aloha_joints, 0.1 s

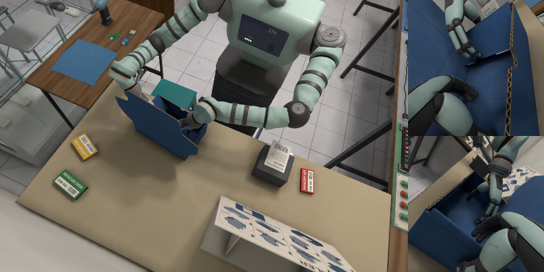R joints 40 39 -4 86 116 -114 -17, 519 -251 44, 1 7 -100, 22 97 7, 44, tips 13 10 104, 18 68 105, 3 67 106. L joints 85 21 -79 79 74 -54 50, 519 -119 14, -1 -3 -100, -65 76 -2, 66, tips 13 0 104, 18 -78 105, 3 -79 105. Torso joints 230. Base. Camera 929 127 905, -45 -15 -88, -47 88 9
[1.481, 0.363, -1.386, 1.372, 1.296, -0.946, 0.873, 0.81, 0.013, 0.000, 0.104, 0.018, -0.078, 0.105, 0.003, -0.079, 0.105, 0.696, 0.686, -0.073, 1.509, 2.026, -1.989, -0.299, 0.55, 0.013, 0.010, 0.104, 0.018, 0.068, 0.105, 0.003, 0.067, 0.106, 0.230, 0.000, 0.000, 0.000]

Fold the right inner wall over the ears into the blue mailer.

[1.467, 0.349, -1.394, 1.343, 1.304, -0.932, 0.847, 0.84, 0.014, -0.001, 0.104, 0.018, -0.078, 0.105, 0.004, -0.086, 0.106, 0.696, 0.692, -0.090, 1.501, 2.015, -2.000, -0.305, 0.49, 0.013, 0.011, 0.104, 0.018, 0.060, 0.105, 0.003, 0.066, 0.105, 0.229, 0.000, 0.000, 0.000]
